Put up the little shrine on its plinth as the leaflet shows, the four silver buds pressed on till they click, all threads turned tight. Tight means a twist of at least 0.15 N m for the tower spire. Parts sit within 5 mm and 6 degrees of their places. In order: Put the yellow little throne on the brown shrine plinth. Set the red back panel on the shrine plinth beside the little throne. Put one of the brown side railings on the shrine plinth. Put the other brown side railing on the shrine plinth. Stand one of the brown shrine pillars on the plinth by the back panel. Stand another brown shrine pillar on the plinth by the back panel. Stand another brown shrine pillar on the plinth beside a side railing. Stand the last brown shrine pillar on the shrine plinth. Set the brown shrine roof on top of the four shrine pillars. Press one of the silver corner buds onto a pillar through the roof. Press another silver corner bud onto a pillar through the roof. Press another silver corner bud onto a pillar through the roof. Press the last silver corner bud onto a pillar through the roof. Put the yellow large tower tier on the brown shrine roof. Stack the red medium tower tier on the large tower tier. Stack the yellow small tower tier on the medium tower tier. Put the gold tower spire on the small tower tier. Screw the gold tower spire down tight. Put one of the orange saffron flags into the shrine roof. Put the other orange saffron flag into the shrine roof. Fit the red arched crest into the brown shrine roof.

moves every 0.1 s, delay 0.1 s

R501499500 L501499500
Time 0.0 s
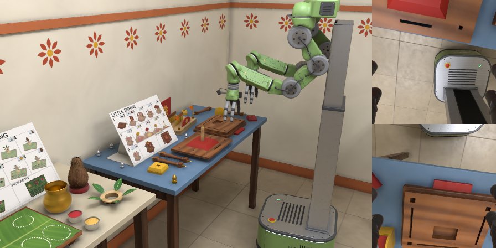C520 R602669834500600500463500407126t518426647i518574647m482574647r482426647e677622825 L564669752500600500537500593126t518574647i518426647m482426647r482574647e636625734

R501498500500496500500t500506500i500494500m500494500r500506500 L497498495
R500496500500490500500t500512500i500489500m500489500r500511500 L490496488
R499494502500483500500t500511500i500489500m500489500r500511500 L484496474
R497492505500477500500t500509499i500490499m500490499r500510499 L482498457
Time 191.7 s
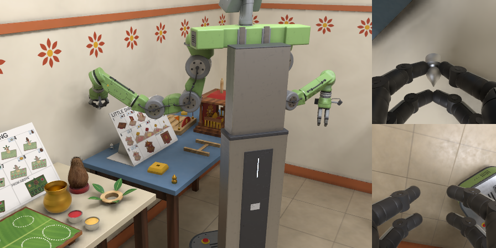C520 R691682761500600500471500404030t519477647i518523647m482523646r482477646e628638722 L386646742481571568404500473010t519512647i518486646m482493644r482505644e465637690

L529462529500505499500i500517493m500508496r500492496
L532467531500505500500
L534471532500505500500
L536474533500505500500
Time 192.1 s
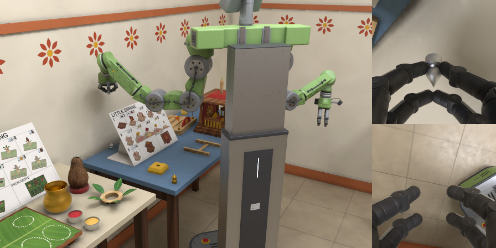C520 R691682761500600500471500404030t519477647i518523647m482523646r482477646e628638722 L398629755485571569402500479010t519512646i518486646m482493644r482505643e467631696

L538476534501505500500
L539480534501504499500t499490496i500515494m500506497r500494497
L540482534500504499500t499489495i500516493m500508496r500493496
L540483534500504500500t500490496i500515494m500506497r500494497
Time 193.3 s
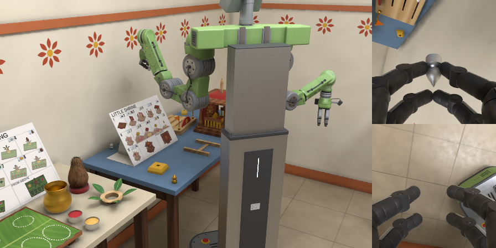C520 R692683761500600500471500404030t519477647i518523647m482523646r482477646e628638722 L449609802496571570400500495010t518512647i518486646m482492644r482506644e484622720

L542491534500503500500
L542492533500503500500t500492497i500511496m500503499r500497499
L543493533501503500500t500491496i500513495m500505498r500495498
L543494533501503500500t500489495i500515494m500507497r500493497
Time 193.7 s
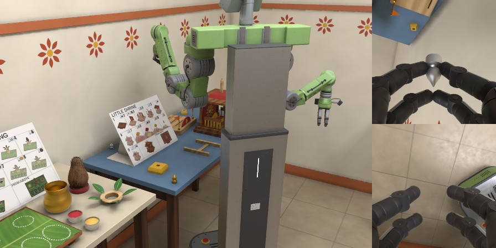C520 R692683761500600500471500404030t519477647i518523647m482523646r482477646e628638722 L467605818500571570400500500010t518512647i518486646m482492644r482506644e491619730

L543494533501503500500t500488495i499517493m500509496r500491496
L542495532501503500500t500487494i499519492m500510495r500490495
L542496532501503499500t500486493i499521490m500512494r500488494
L542496532501503499500t500486494i499520491r500489494
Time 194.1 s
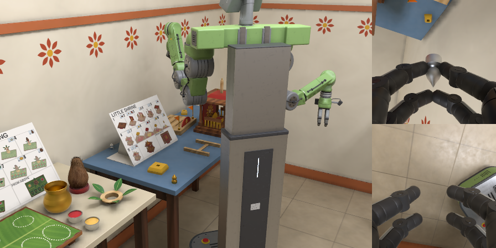C520 R692683761500600500471500404030t519477647i518523647m482523646r482477646e628638722 L486603833503571570400500504010t518512646i518486646m482493643r482505643e499615739

L543497532501503500500i499520491m500511495
L543498532501503500500i499520491m500512495r500489494
L543499532501503500500
L543501531501504500500
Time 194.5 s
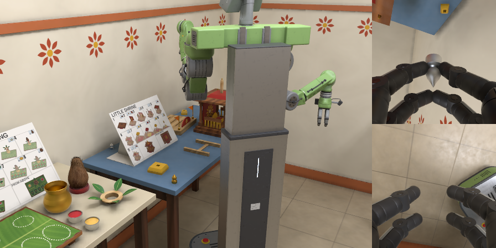C520 R692683761500600500471500404030t519477647i518523647m482523646r482477646e628638722 L505602848507571570400500509009t518512646i518486646m482493643r482505643e508610748

L543502531501504500500t500487494i499519491m500510495r500490495
L542504531501504500500i499518492
L542506530501504500500t500488494i499518492m500509495r500491495
L542510530501505500500i499518493r500491496
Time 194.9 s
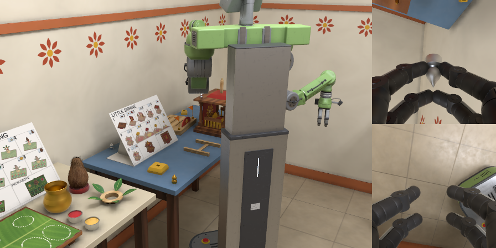C520 R692683761500600500471500404030t519477647i518523647m482523646r482477646e628638722 L525603863511571569401500515009t518512646i518486646m482493644r482505643e517603756

L542514528501505500500t500488495i499518493m500509496
L539522525501506499500t500487494i499519491m500511495r500490495
L535529522502506499500t500486494i499521490r500488494
L528539516502504500500i499520491
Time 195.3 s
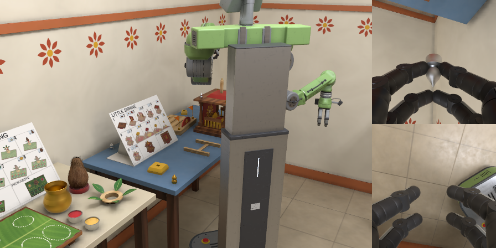C520 R692683761500600500471500404030t519477647i518523647m482523646r482477646e628638722 L544610876516572568403500523009t518512646i518486646m482493643r482505643e525595762

L519546509501502500500i499520491r500489494
L510552502t500487494i499519491
L502554497i499519491m500510495r500490495
L498555495i498519491
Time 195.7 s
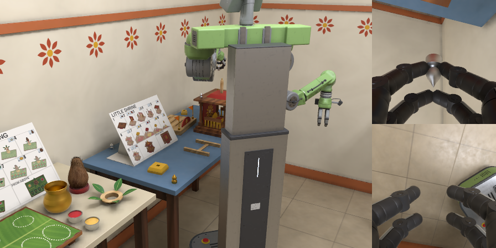C520 R692683761500600500471500404030t519477647i518523647m482523646r482477646e628638722 L554629882519571568404500527009t518512646i518487646m482493643r482505643e529599764

L497551495t500491496i498513495m500505498r500496498
L497541496t500494498i498508497m500500501r500501500
L498528497i498508497
L498513498i498509497m500501500r500499500
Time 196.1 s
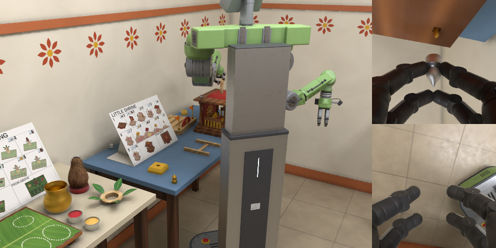C520 R692683761500600500471500404030t519477647i518523647m482523646r482477646e628638722 L554651880519571568404500527010t518512646i518486646m482493644r482506644e529611761

L498504498i498509497
Li498508497m500501499
Li498508497
Lt501494498i498508497r500499500
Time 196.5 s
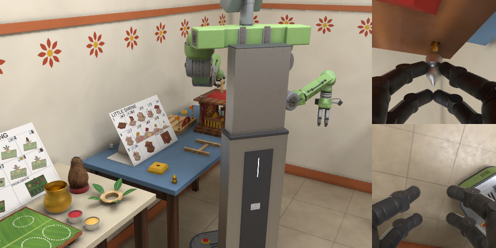C520 R692683761500600500471500404030t519477647i518523647m482523646r482477646e628638722 L553655880519571568404500527011t518512647i518486647m482492644r482506644e529613761

Li498508497
L499498498i498508497m500501500
L499498497i498507497m500500499
Lt500495498i498507498m500499500r500500499
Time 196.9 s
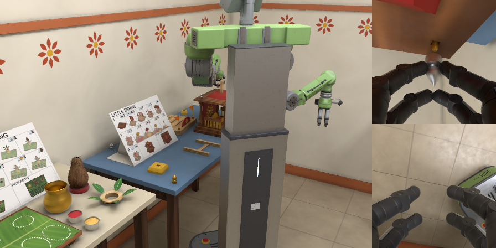C520 R692683761500600500471500404030t519477647i518523647m482523646r482477646e628638722 L553655880519571568404500527011t519512647i518486647m482492644r482506644e529613761

Li498507498
Li498507497
L499499498i498508497m500501500
L498500497501500501500t499494498i498509497r500499500
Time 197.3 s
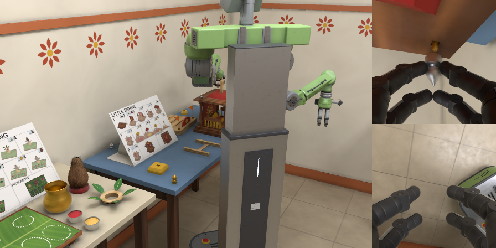C520 R692683761500600500471500404030t519477647i518523647m482523646r482477646e628638722 L553655880519571568404500527011t519512647i518486647m482491644r482507644e529613761

L498502496502500502500t499494497i498509497m500502499
L499504496502499502500i498509497
L499503498i498509497
L499504498i498509497r500498500
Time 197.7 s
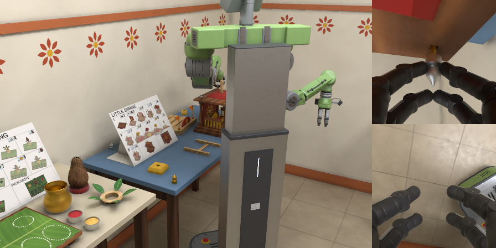C520 R692683761500600500471500404030t519477647i518523647m482523646r482477646e628638722 L553656879517570569403497526011t518512647i518486647m482492644r482507644e529616760

L499503498t500493497i498510496m500503499r500497499
L499502498i498511496
Li498511496
Li498510496
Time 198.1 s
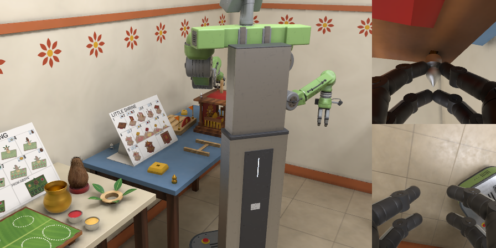C520 R692683761500600500471500404030t519477647i518523647m482523646r482477646e628638722 L553658879517570570403497526010t518512646i518486646m482492644r482506644e529617759

Li498510496
Li498510496
L499500499i498510496
L499503499i498510496
L499506498i498510496
L499508498i498510496
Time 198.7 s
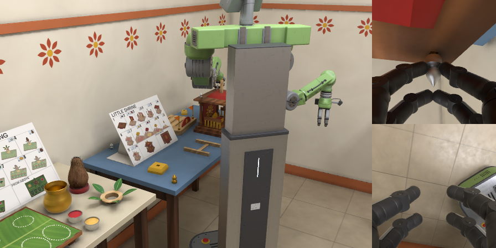C520 R692683761500600500471500404030t519477647i518523647m482523646r482477646e628638722 L553658879517570570403497526010t518512646i518486646m482492644r482506644e529617759

L499511497t501492497i498511496m500504499r500496498
L499514497t501490496i498514494m500506497r500494497
L499516497t501488495i498517493m500509496r500491496
L499516498t501487494i497519492m500511495r500489495
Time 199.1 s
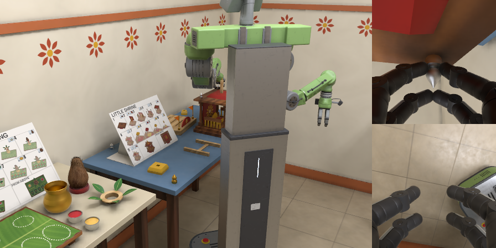C520 R692683761500600500471500404030t519477647i518523647m482523646r482477646e628638722 L553659879517569571403497526010t518512646i518486646m482493644r482506644e529617759

L499513498t501485493i497521491m500513494r500486493
L498507497t500483492i500524489m500516492r500484491
L498502497
L499498498
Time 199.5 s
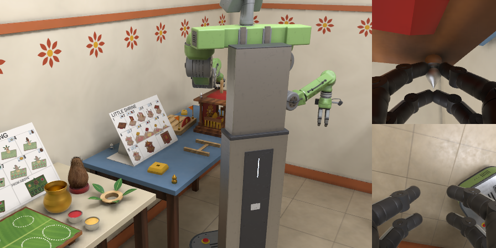C520 R692683761500600500471500404030t519477647i518523647m482523646r482477646e628638722 L553660879517569570403497526009t518512646i518487645m482494643r482505643e529617760

L499496498
hold
L499496497t500488495i500517493m500509496r500491496
Lt500491496i500514495m500505498r500495498
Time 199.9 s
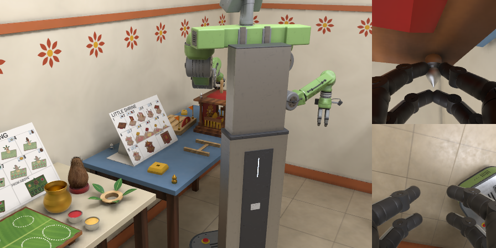C520 R692683762500600500471500404030t519477647i518523647m482523646r482477646e628638722 L553659880517570569403497526009t518511646i518487646m482494643r482505643e529617759

Lt500489495i500516493m500507496r500493496
Lt500487494i500518492m500509495r500490495
Lt500493497i500510496m500505497r500495497
Lt500499500i500501500m500501500r500499500
L499498498t500501500i500499500m500499500r500501500
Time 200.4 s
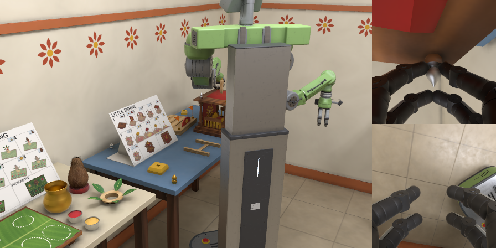C520 R692683761500600500471500404030t519477647i518523647m482523646r482477646e628638722 L553659879517570569403497526010t519512646i518486646m482493643r482505643e529617759

Lt500502500i500499500m500499501r500502501
Lt500502499i500499499m500498500r500502500
Lt500503499i500498499m500497500r500503500
Lt500507500i500492500m500490501r500511501
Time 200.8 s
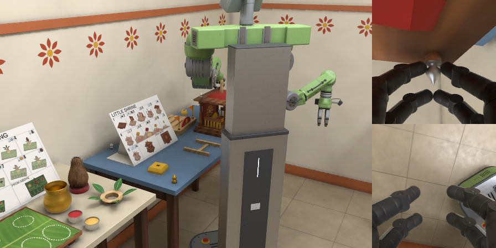C520 R692683761500600500471500404030t519477647i518523647m482523646r482477646e628638722 L553659879517570570403497526015t519515646i518484646m482491644r482507644e529617759

Lt500508500i500491500m500489502r500513502
Li500494500m500490502r500512502
Li500499500
L499496497m500496501r500504501
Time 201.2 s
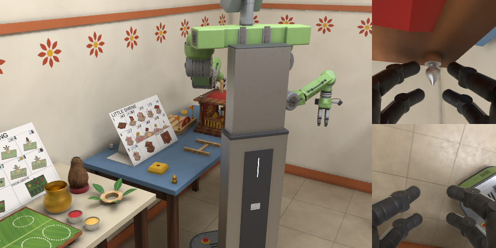C520 R692683761500600500471500404030t519477647i518523647m482523646r482477646e628638722 L553659879517570570403497526031t519523646i518476646m482480646r482520646e529617759

L499489494t500500501
L498483492
L497480490
L497482491
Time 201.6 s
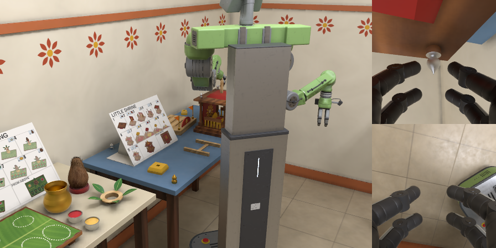C520 R692683761500600500471500404030t519477647i518523647m482523646r482477646e628638722 L552654877517570570403497526030t519523647i518477646m482478646r482522646e529619758

L498490495
L499497498
hold
hold
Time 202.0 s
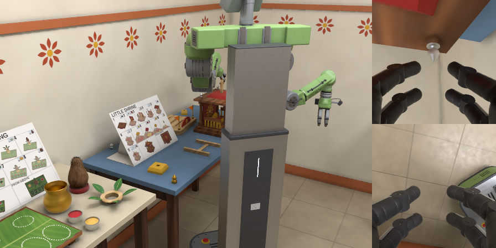C520 R692683761500600500471500404030t519477647i518523647m482523646r482477646e628638722 L552650876517570570403497526030t519523647i518477646m482478646r482522646e528619757

hold
L492491493
L482484486
L468482477
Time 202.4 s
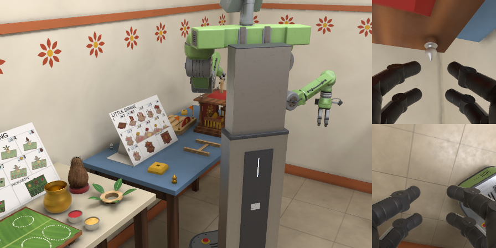C520 R692683761500600500471500404030t519477647i518523647m482523646r482477646e628638722 L550648874516570570403497526030t519523647i518477646m482478646r482522646e528620756

L456485469
L450488464500497500500
L449490462501493500500
L451492461501490499500
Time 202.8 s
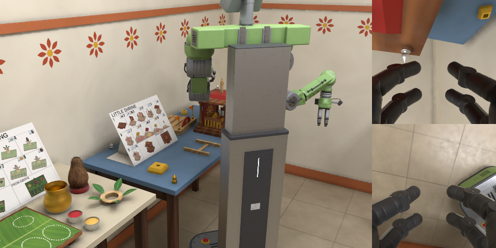C520 R692683761500600500471500404030t519477647i518523647m482523646r482477646e628638722 L531642861514569571403497522030t519523647i518477646m482478646r482522646e520629747

L452493459501488499500
L452494458501488500500
L452494458501489500500
L452495457501489500500
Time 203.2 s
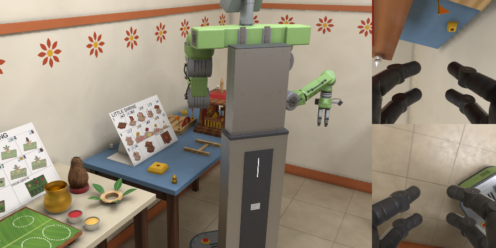C520 R692683761500600500471500404030t519477647i518523647m482523646r482477646e628638722 L511640843503567574400498506030t519523647i518477646m482478646r482522646e513638734

L453495456501490500500
L454496455501490500500
L454496455500490499500
L454497455500491500500
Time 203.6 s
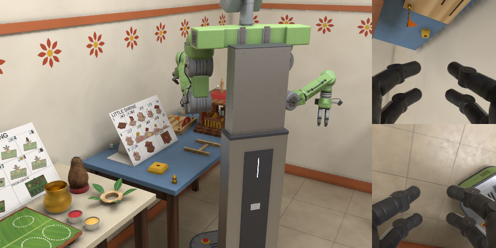C520 R692683761500600500471500404030t519477647i518523647m482523646r482477646e628638722 L491638824492566575400498491030t519523647i518477646m482478646r482522646e509644720

L455497454501491500500
L456497453501491500500
L456497453501491500500
L456498453501491500500
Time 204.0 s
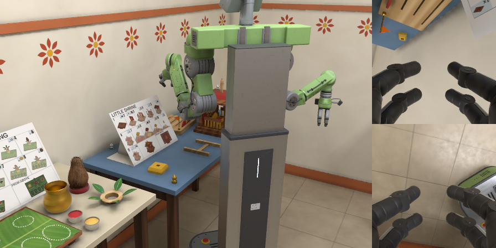C520 R692683761500600500471500404030t519477647i518523647m482523646r482477646e628638722 L471637804482565574402499478030t519523647i518477646m482478646r482522646e506647707

L457498453501491500500
L457499452500491501500
L457499452500491501500
L458499452501491500500
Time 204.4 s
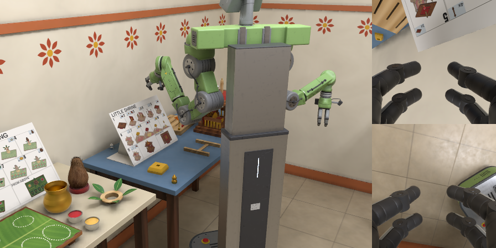C520 R692683761500600500471500404030t519477647i518523647m482523646r482477646e628638722 L453636784473563572406499466030t519523647i518477646m482478646r482522646e506649696

L459500451501491500500
L459501451501490501500
L459501451501490501500
L460502451501490501500
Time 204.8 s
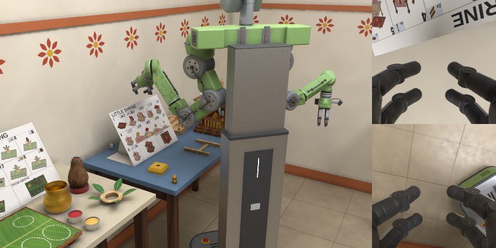C520 R692683761500600500471500404030t519477647i518523647m482523646r482477646e628638722 L435636762463562569411499454030t519523647i518477646m482478646r482522646e506650690

L460502450501490501500
L460502450501489501500
L461503450501489501500
L462505450501488501500
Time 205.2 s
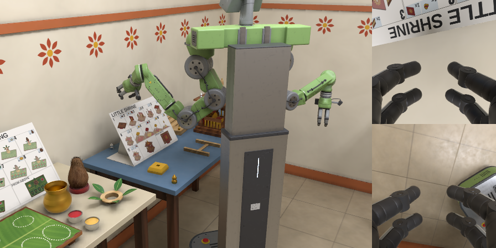C520 R692683761500600500471500404030t519477647i518523647m482523646r482477646e628638722 L418637741453560565419500441030t519523647i518477646m482478646r482522646e504650687

L462505450501486501500
L464506451501485501500
L466507453501484502500
L473506462501488502500
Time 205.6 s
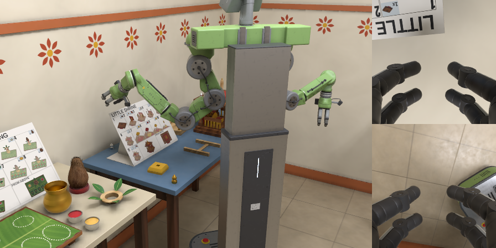C520 R692683761500600500471500404030t519477647i518523647m482523646r482477646e628638722 L402640719441558555432500427030t519523647i518477646m482478646r482522646e500650684

L482505472
L491502485500498500500
L497501495500498500500
hold
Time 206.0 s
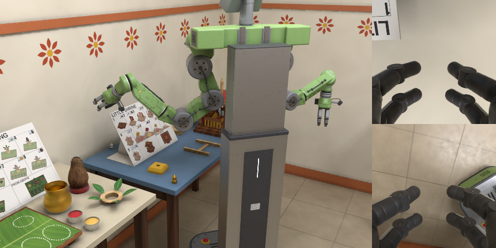C520 R691682761500600500471500404030t519477647i518523647m482523646r482477646e628638722 L396641709436558551438501422030t519523647i518477646m482477646r482522646e497651682

hold
hold
hold
L500501500
hold
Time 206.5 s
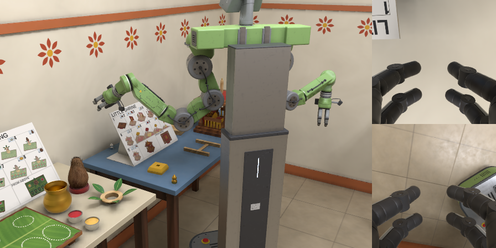C520 R692683761500600500471500404030t519477647i518523647m482523646r482477646e628638722 L396641709435557550439500421030t519523647i518477646m482477646r482522646e498651682

hold
L501500500
hold
L500500500
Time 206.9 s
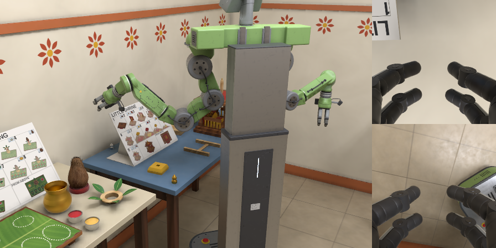C520 R692683761500600500471500404030t519477647i518523647m482523646r482477646e628638722 L396642709435557550439500421030t519523647i518477646m482477646r482522646e498651682

B497500498
B488501493
B475503486
B463505479
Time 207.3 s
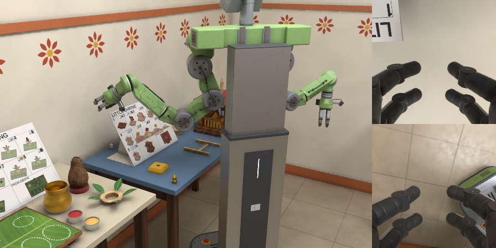C520 R693683757500600499470499405030t519477647i518523647m482523646r482477646e629638719 L396642710436558551438500422030t519523647i518477646m482477646r482522646e498651681

B453507472
B445508468
B441509465
B439509464
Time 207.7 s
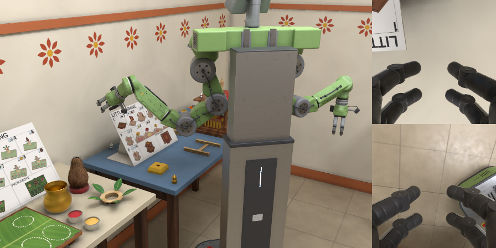C520 R702683723500600500462500408030t519477647i518523647m482523646r482477646e634638695 L403641701441557557431500427030t519523647i518477646m482477646r482522646e501651667

B441509465
B445508467
B453507471
B461506477
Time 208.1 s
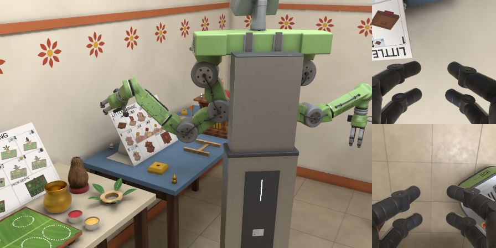C520 R709682684500600500452500412030t519477647i518523647m482523646r482477646e639638662 L409641693447557563424500435030t519523647i518477646m482477646r482522646e504651649

B473504484
B485502491
hold
hold
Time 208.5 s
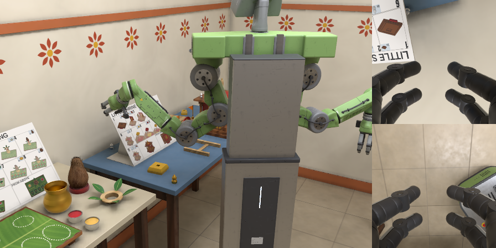C520 R711682667500600500449500414030t519477647i518523647m482523646r482477646e640638646 L411641689450557565421501438030t519523647i518477646m482477646r482522646e504651639

hold
hold
hold
hold
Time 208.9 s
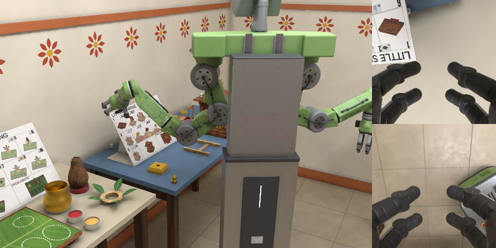C520 R711683669500600500449500414030t519477647i518523647m482523646r482477646e639638646 L411642691449557564421500438030t519523647i518477646m482477646r482522646e504651639

hold
hold
hold
R500501500 L500501500
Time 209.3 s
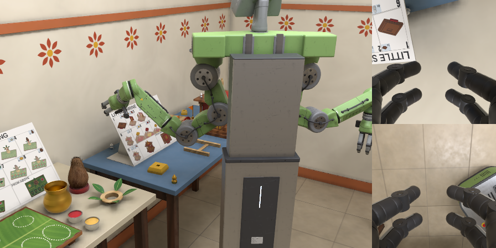C520 R711683669500600500449500414030t519477647i518523647m482523646r482477646e639638646 L411642691450557565421500438030t519523647i518477646m482477646r482522646e504651639

R500505499e500505500 L500505499e500505500
R500511499e500512500 L500511499e500512500
R500516499e500517500 L500516499e499518500
R500521500e500521500 L500521500e500520500
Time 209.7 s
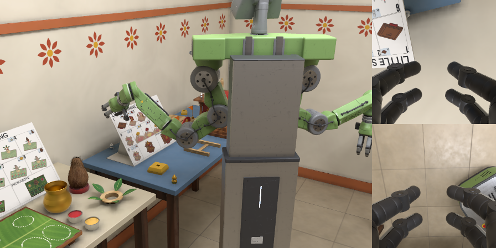C520 R711686668500600500449500414030t519477647i518523647m482523646r482477646e639640646 L411645691450557565421500438030t519523647i518477646m482477646r482522646e504654639

R500526500e500524500 L500526500e502522500
R500526500e500524500 L500526500e502524500
R500524500e500523500 L500524499e501523500
R500522500e500522500 L500522499e500522500
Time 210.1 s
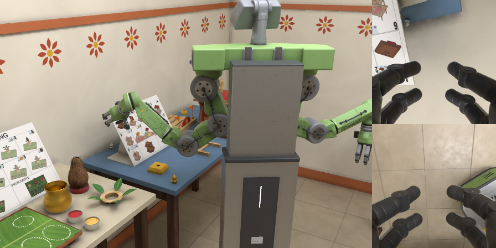C520 R711697669500600500449500414030t519477647i518523647m482523646r482477646e639650646 L411656691450557565421500438030t519523647i518477646m482477646r482522646e504663639

R500520499e500522500 L500521499e500522500
R500520499e500522500 L500520500e499522500
R500523500e500522500 L500522500e500522500
R500523500e500522500 L500522499e500522500
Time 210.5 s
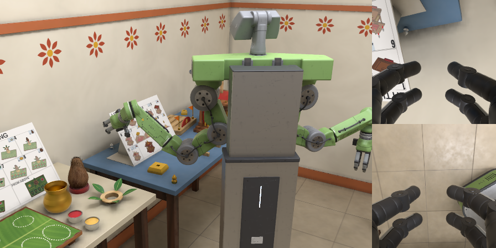C520 R711707668500600500449500414030t519477647i518523647m482523646r482477646e639660646 L411666691449557565421500438030t519523647i518477646m482477646r482522646e504673639

R500521499e500522500 L500521499e500522500
R500521499e500522500 L500521500e500522500
R500521500e500522500 L500522500e500522500
R500522500e500522500 L500522499e500522500
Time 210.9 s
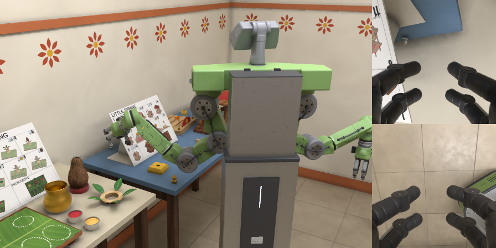C520 R711717668500600500449500414030t519477647i518523647m482523646r482477646e639670646 L411676691449557565421500438030t519523647i518477646m482477646r482522646e505683639

R500521500e500521500 L500521499e500521500
R500520499e500521500 L500520500e500521500
R500518499e500520500 L500518500e498520500
R500513500e500516500 L500513499e497518501
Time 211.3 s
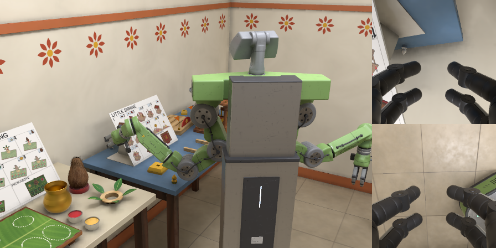C520 R711726668500600500449500414030t519477647i518523647m482523646r482477646e639679646 L411685691450557565421500438030t519523647i518477646m482477646r482522646e505692639

R500507500e500509500 L500507499e498510500
hold
hold
L490496507
